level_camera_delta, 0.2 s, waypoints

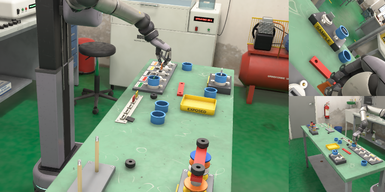R 110 473 1446, 2 100 -2, 97 -2 -24, 0, tips 12 33 104, 19 45 105, 4 44 105, -8 36 47. Base. Camera 576, 3 40 92, 100 -6 0

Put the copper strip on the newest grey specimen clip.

R519501589501500499500t502516493i498491496m501492496r500500500 B500500500
